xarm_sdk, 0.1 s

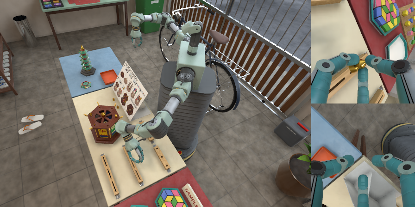R 484 -349 305, 0 0 -100, -80 60 0, 34, tips 0 -25 146, 21 12 147, -22 12 146. L 244 615 110, -59 52 -62, -45 42 78, 13, tips 0 13 146, 14 -8 146, -13 -8 146. Base. Camera 149 1103 1241, 5 -65 -76, -99 -15 7
right.set_servo_cartesian([484.4, -348.9, 304.8, -179.8, 0.0, -126.8])
right.set_gripper_position(203)
right.move_thumb(0.0, -25.3, 146.3)
right.move_index(21.2, 12.5, 146.7)
right.move_middle(-21.7, 12.3, 146.2)
left.set_servo_cartesian([244.0, 615.2, 109.7, 128.4, -0.7, -132.1])
left.set_gripper_position(80)
left.move_thumb(0.0, 12.9, 146.0)
left.move_index(13.8, -7.7, 146.4)
left.move_middle(-13.3, -7.8, 146.3)
base.move(0.0, 0.0, 0.0)

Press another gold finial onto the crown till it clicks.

right.set_servo_cartesian([484.5, -349.0, 304.8, -179.9, 0.1, -126.9])
right.set_gripper_position(204)
right.move_index(21.4, 12.7, 146.8)
right.move_middle(-21.2, 12.7, 146.1)
left.set_servo_cartesian([195.9, 598.8, 84.8, 120.1, -1.0, -125.0])
left.set_gripper_position(0)
left.move_thumb(0.0, 9.2, 144.7)
left.move_index(8.3, -5.0, 144.0)
left.move_middle(-7.6, -4.7, 143.7)
